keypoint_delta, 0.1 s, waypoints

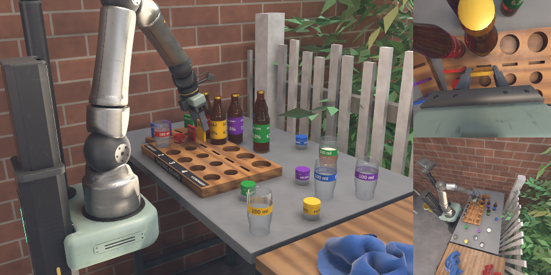R -32 417 1391, 26 95 16, 51 1 -86, 47. Base. Camera 522, -1 32 95, 100 3 0

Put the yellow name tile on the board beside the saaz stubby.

R505515499504499496498499506
